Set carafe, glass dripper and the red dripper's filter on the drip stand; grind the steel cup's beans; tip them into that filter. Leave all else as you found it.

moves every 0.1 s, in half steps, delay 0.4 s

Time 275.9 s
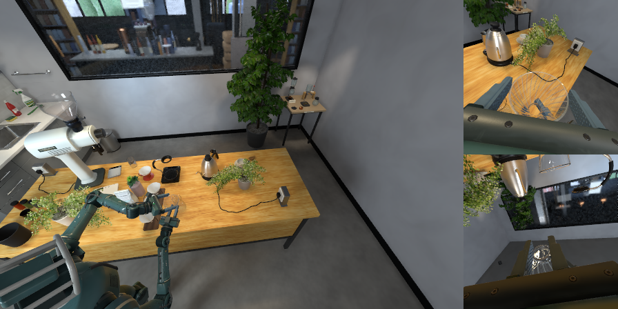C544 R402754394514486598401500514026e401801275 L403736391572544554560500420096e294723387

L503500499500500500500
hold
R497498501501500498534
hold
R502500501
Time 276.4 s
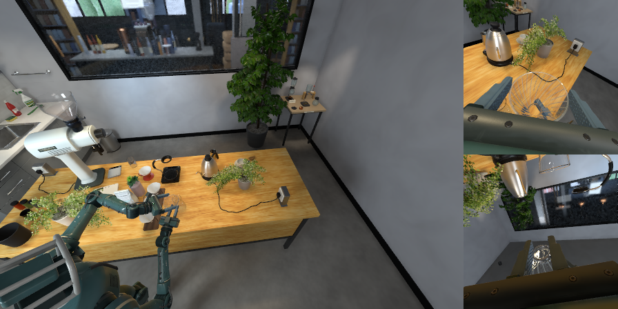C544 R402754394514486598401499514026e401800275 L403736391572544554560500420096e294723387

hold
hold
hold
R499500497
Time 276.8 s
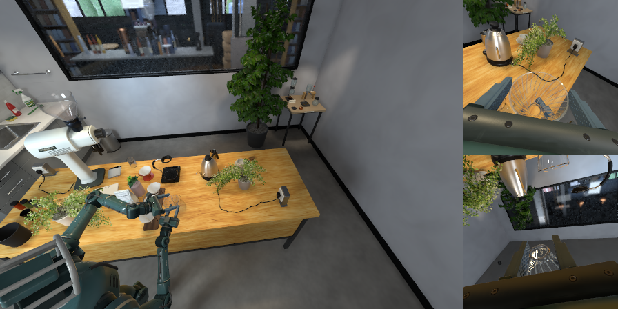C544 R401753394514486598401500514045e401800275 L404736391572544554560500420096e294724387

R498504490 L500494500
R496508480 L501488503
R492516464 L506478505500504500500
R491522448501502498490 L513470510501508498500
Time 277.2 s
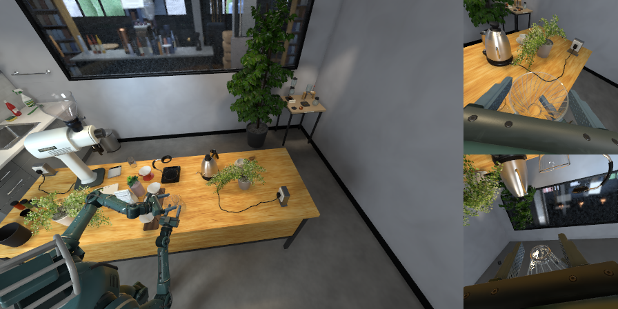C544 R401754394514486598401500514060e401800275 L404736391572544554560500420096e294724387

R490526440500502491500 L527464523501514498500
R490526440499502484500 L540464533501520498500
R491522456494506471500 L547470537501522498500
R495516473490508458500 L545480536501520498500
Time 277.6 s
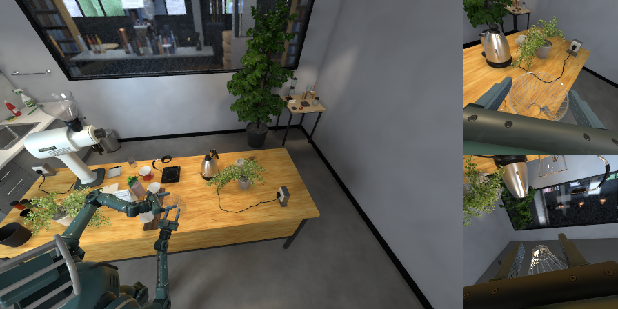C544 R400757386515486598401500515060e399803267 L405732393573543552558500418096e294722387

R497510488489508451500 L533488528500514500500
R498508495487508446500e548490500 L520494518500508500500
R496506498486508445500 L510496507501504498500
R496506498486508445500
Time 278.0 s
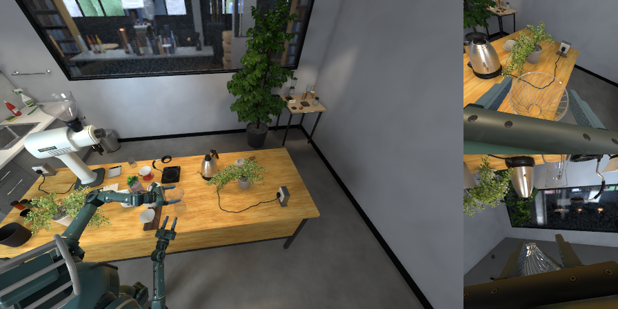C544 R398762377516487598404522518050e399805256 L415725400581543541545500411096e297720386

R496506500486506443500
R496508500486504443500
R496510500486504445500
R494510499486506445500
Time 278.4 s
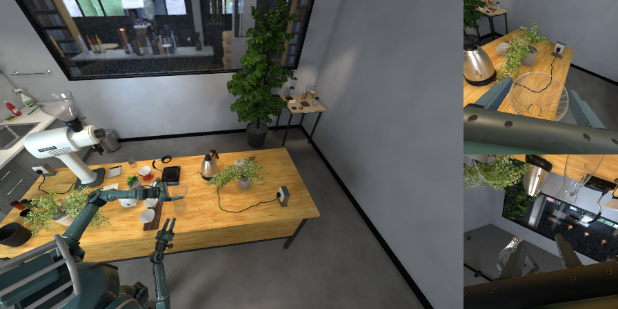C544 R398763376517490598423560520050e409802257 L418725402583542537541500409096e299720386

R493508501486504445500
R495510502484504444500
R495510502484502444500
R492512503486502445500
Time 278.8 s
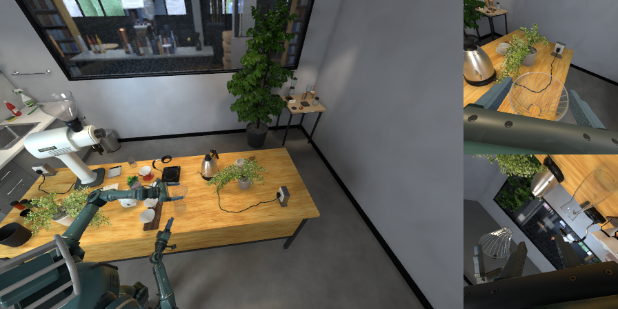C544 R397765376518493598451586515050e416799259 L417725402583542537541500409096e299720386

R491512505486502445500 L500500500
R491512505486500443500
R491512505486500443500e530474525
R490514507486500445500e525474527
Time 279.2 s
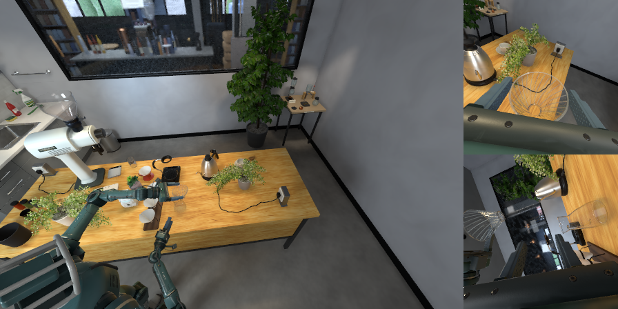C544 R395768376518497598497600503050e425794263 L417725402583542537541500409096e299720386

R490516508484500444500
R488516508484498444500
R488516508486498445500
R489516510486498445500
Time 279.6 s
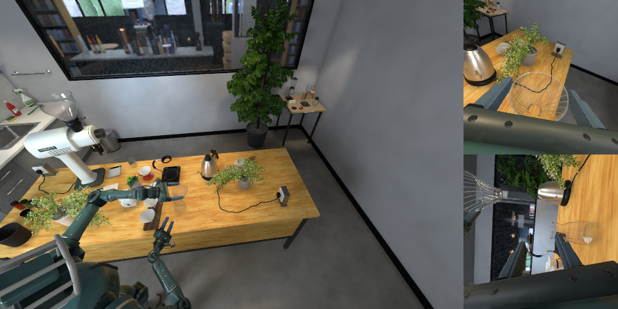C544 R393770378519500598539592493050e431789268 L417725402583542537541500409096e299720386

R486516511486496445500
R486518511484496444500
R485520513484496444500
R483520512486494445500
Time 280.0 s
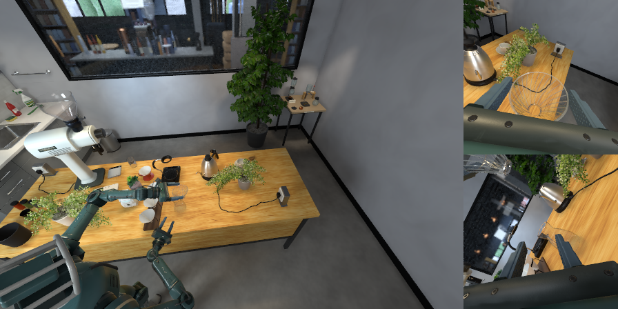C544 R390774379519503598570570485050e433786272 L417725402583542537541500409096e299720386

R483518512487494448500e507476532
R486516511488494455500
R491514511491496467500
R495508506494498480500
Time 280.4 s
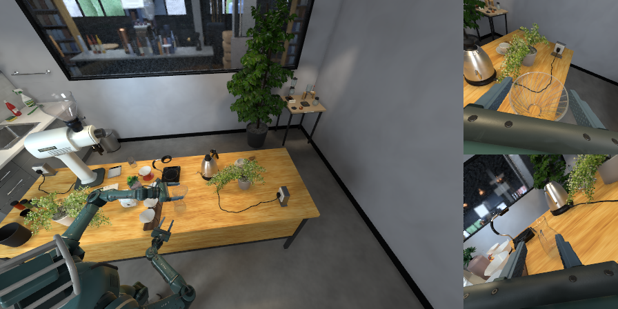C544 R387778382518507598594528481050e435780280 L417725402583542537541500409096e299720386

R497504503498498490500
hold
hold
hold
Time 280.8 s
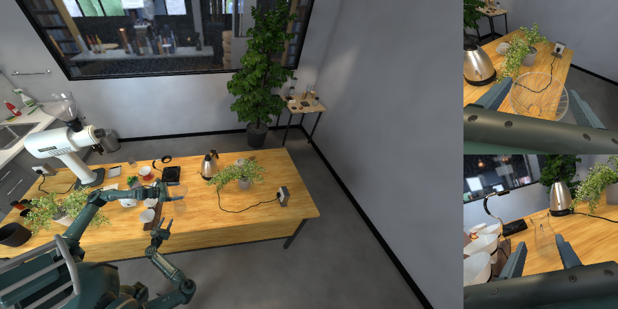C544 R385781384517510598598501483050e436777285 L417725402583542537541500409096e299720386

R500502509
R503506521
R508512541
R512518556
R513520563499500502500
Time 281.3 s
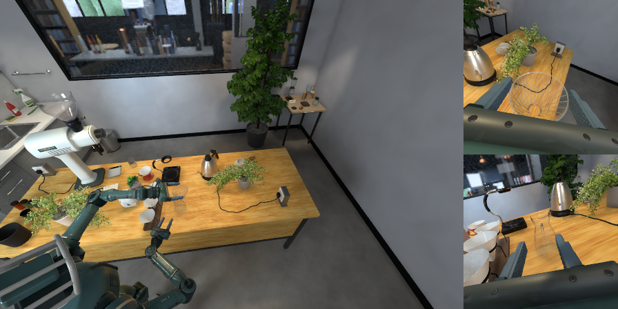C544 R384781385517509598599500483050e436777285 L417725402583542537541500409096e299720386

R512520565
R510516560
R508512550
R508508541
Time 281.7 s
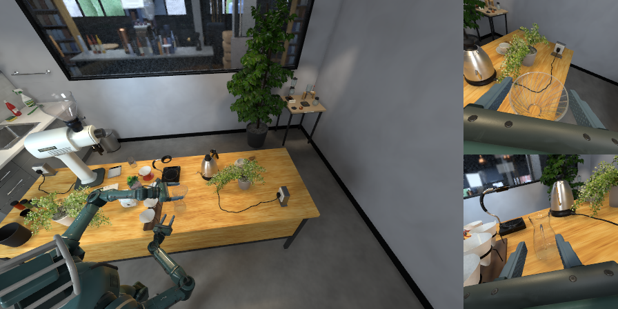C544 R386784393517509598599500483050e433776289 L417725402583542537541500409096e299720386

R507506534498498499460
R503504523498498499460
R502502514500500500462
hold
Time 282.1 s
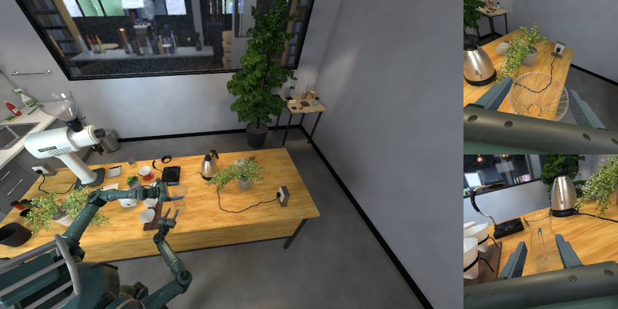C544 R388788407517510598599500483050e428775296 L417725402583542537541500409096e299720386

hold
R500500500500500500482
hold
R500502500
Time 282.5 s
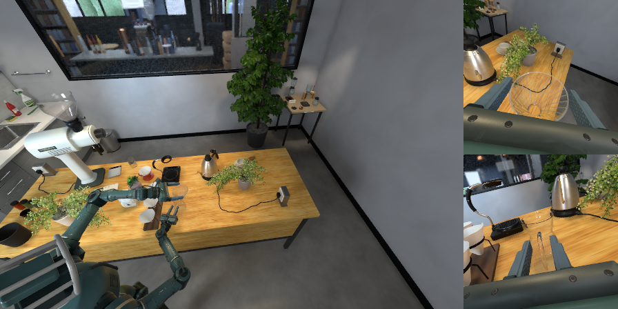C544 R389788411516510598599500484027e427774298 L417725402583542537541500409096e299720386

hold
hold
hold
R499492497 L497496507500496500500
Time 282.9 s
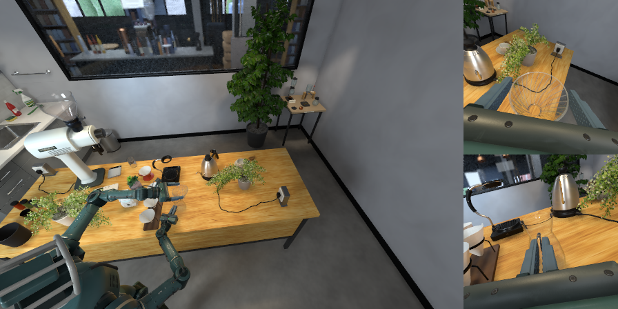C544 R389788412516510598599500484007e427774298 L417725402583542537541500409096e299720386

R500480496 L491488516501490503500
R498454490 L485480524501482503500
R497436483 L481474527500478500500
R495424467 L483480523500482500500
R495418454e535468492 L487484518502486501500
R492418439502498501500
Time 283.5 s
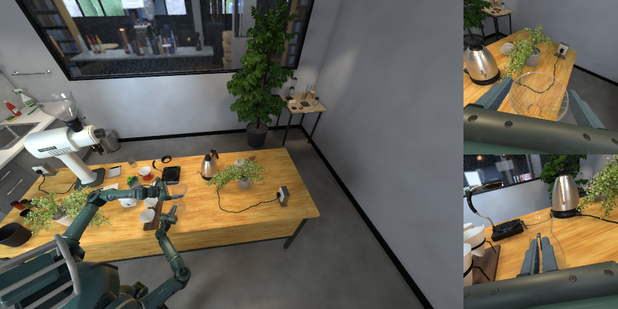C544 R389784410516510598599500484007e428773298 L416722406579543543548501412096e299718386

R489420429502496501500 L499498502500498500500
R488428426502496501500
R490436431502496501500
R493452448
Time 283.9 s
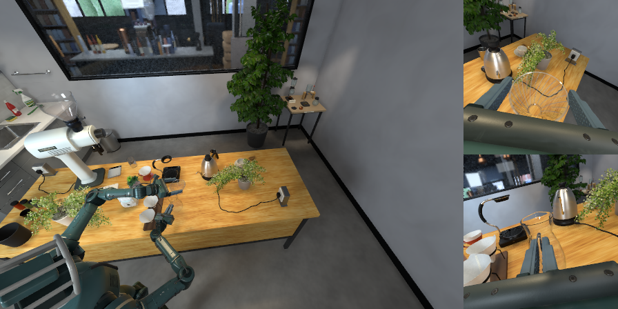C544 R388769402516511598599500484007e434768297 L413719409574543552557501418096e299716385

R494470469501498498500
R498486486
hold
R500498500502500501500
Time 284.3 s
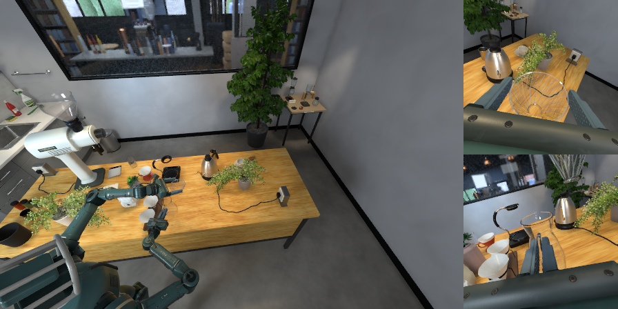C544 R385755387512510599599501487007e441763293 L413719409574543552557501418096e300716385

hold
hold
B501499499
B504496498
B507493498
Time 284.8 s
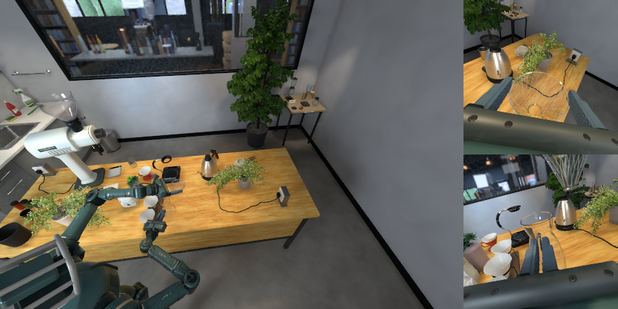C544 R385752384512510599599500488007e442762292 L413719409574543552557501418096e300716385

B510490497
B513488495
B516485494
B518482493
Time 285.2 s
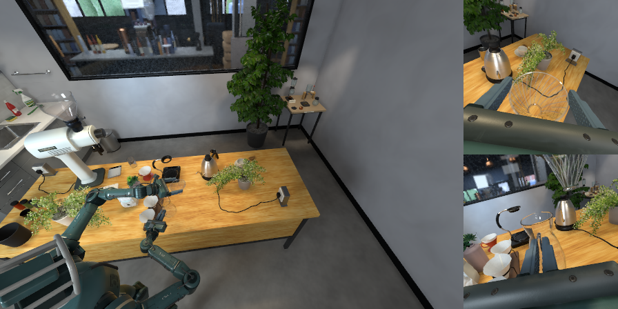C544 R386752384512510599599500488007e443762292 L414719409574543551557501418096e301716385

L502500501 B521480492
B523478491
B526475490
B528473489
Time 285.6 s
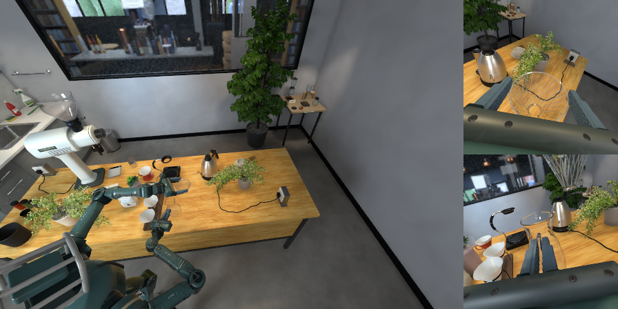C544 R396752386514510599599500486007e454762292 L425719410575543550555501417096e313716389

B530471489
B531469488
B533467487
B535466486
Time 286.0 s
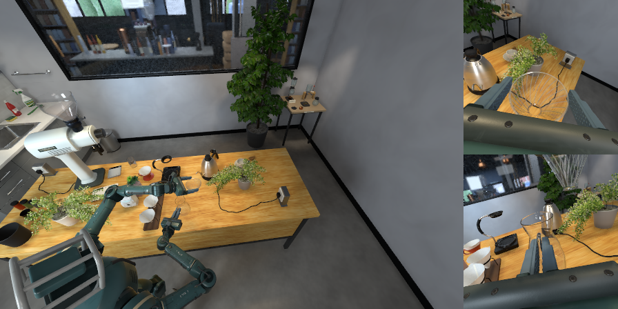C544 R414752387517510598599500483007e469762292 L443719412576543548553501415096e332716393

B537464486
B538463486
B538462485
B539461485
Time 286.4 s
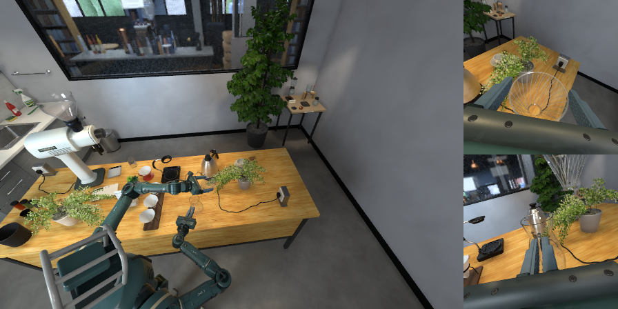C544 R434752389520510597598500480007e484762292 L464719412578543545550501413096e349716397

B540461485
B541460484
B541460484
B541460484
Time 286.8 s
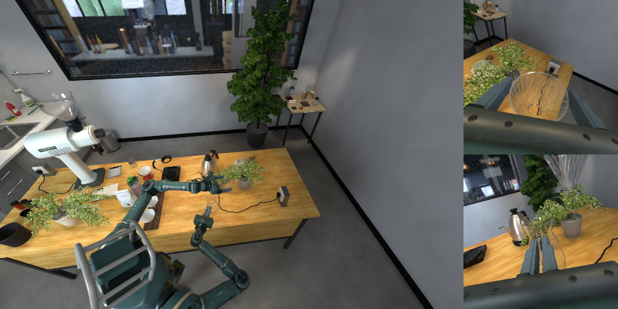C544 R465752390525510596597500475007e513762290 L497719411580543541546501411096e385716402

B541460484
B540460484
B540461485
B539462485
